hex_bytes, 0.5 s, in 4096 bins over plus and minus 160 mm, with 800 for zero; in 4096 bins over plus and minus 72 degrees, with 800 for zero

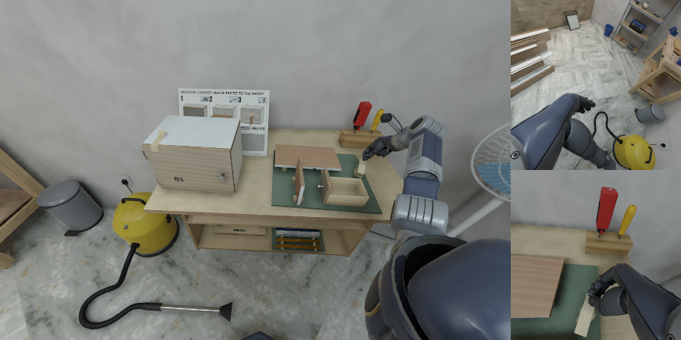R 452 501 613, -43 90 4, 42 16 89, 0, tips 16 42 124, 23 53 126, 6 54 125, -10 43 56, -22 42 51. L -510 309 46, -32 62 72, 67 -39 63, 96, tips 15 12 123, 21 -106 124, 4 -106 125, -13 -107 122, -28 -104 102. Base. Head -20 43. Camera 597, 0 68 73, 100 0 0

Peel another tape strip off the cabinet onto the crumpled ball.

7E283A8377407AF7C3F877E573F82E81688681C80787181E800800800800800800800800800800800800000800800800800800800800800800800800800800800800800800800800800
